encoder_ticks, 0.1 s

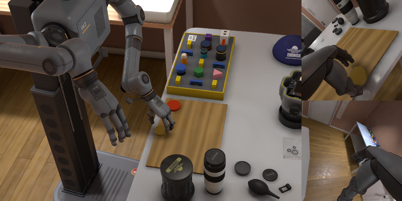R joints 63 138 -55 109 -73 65 -152, 420 -477 600, -1 0 -100, 87 -50 -1, 96, tips 17 -13 122, 29 106 123, 6 107 125, -18 107 121. L joints 7 38 -76 106 -22 -56 77, 347 35 50, -1 0 -100, -96 26 0, 68, tips 16 -4 124, 27 -89 125, 6 -89 125, -13 -40 67. Torso joints 759. Base. Camera 895 -1243 1517, -30 66 -69, 93 35 -7
2762,3618,1425,3289,1221,2785,317,96,17,-13,122,29,106,123,6,107,125,-18,107,121,2125,2480,1187,3252,1796,1406,2929,68,16,-4,124,27,-89,125,6,-89,125,-13,-40,67,759,0,0,2048

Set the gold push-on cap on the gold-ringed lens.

2762,3618,1425,3289,1221,2785,317,96,17,-13,122,29,106,124,6,107,125,-18,107,121,2121,2478,1188,3239,1782,1421,2940,69,16,-4,124,28,-89,125,6,-89,125,-13,-40,66,759,0,0,2048
